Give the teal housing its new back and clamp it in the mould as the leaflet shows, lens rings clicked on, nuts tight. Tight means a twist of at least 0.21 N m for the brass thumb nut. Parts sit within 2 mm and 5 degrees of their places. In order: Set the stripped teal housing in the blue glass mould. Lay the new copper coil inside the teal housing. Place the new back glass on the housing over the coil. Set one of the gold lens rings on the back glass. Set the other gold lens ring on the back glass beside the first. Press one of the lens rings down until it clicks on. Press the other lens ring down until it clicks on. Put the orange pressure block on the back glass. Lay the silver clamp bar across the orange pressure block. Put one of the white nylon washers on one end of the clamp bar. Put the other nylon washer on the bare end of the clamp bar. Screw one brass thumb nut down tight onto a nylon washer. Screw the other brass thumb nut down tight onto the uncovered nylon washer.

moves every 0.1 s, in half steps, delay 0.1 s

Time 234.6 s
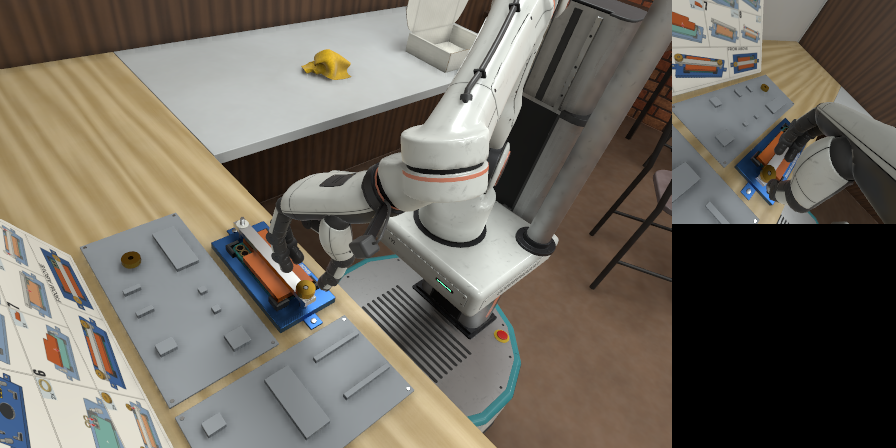C542 R504623366499600502419498559040t521535677i534597678m509597678r486557594l470555584e580534439

R487500506498494499500
R473500509498486499500
R460498515500478500500
R451498515499472502500
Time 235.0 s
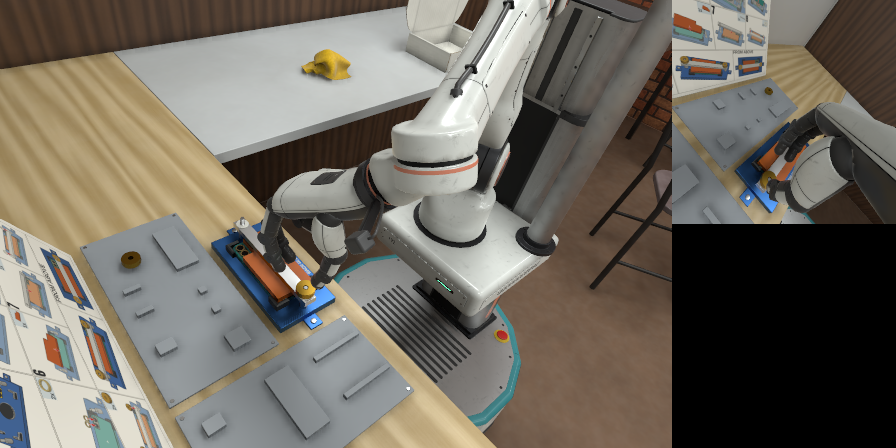C542 R500624367499600501415499553040t521535677i534597678m509597678r486557594l470555584e580534440

R442498516499466502500
R440498517499466502500
R437496518499466502500
R439498519497464501500
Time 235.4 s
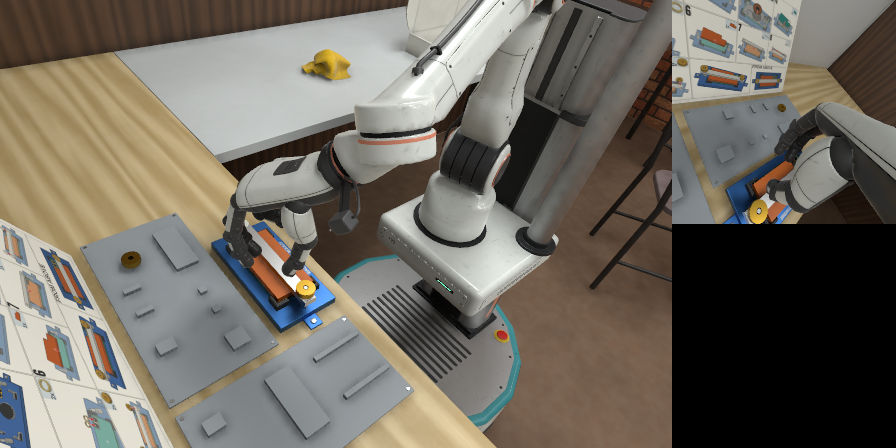C542 R489623370499600501406499534040t521535677i534597678m509597678r486557594l470555584e581533444

R440498517497464501500
R440498517499466504500
R438498517499466504500
R440500517497466503500
